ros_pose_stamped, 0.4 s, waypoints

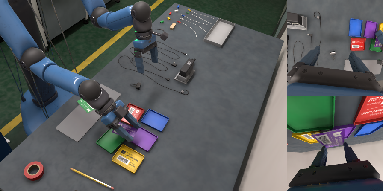R 797 -193 64, 78 13 -61, -17 99 0, 53. L 673 70 149, 31 -10 -95, -2 -99 10, 94. Camera 1082 -627 851, -34 57 -74, 81 58 7
right_pose: {position: {x: 0.7965, y: -0.1931, z: 0.0643}, orientation: {x: -0.074, y: 0.893, z: 0.038, w: 0.442}}
right_gripper: {position: 0.0533}
left_pose: {position: {x: 0.6729, y: 0.0702, z: 0.1488}, orientation: {x: 0.986, y: -0.001, z: 0.157, w: 0.052}}
left_gripper: {position: 0.0940}

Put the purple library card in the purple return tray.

right_pose: {position: {x: 0.8503, y: -0.1631, z: 0.0493}, orientation: {x: -0.029, y: 0.887, z: 0.013, w: 0.461}}
right_gripper: {position: 0.0485}
left_pose: {position: {x: 0.6732, y: 0.0702, z: 0.1485}, orientation: {x: 0.986, y: -0.001, z: 0.156, w: 0.053}}
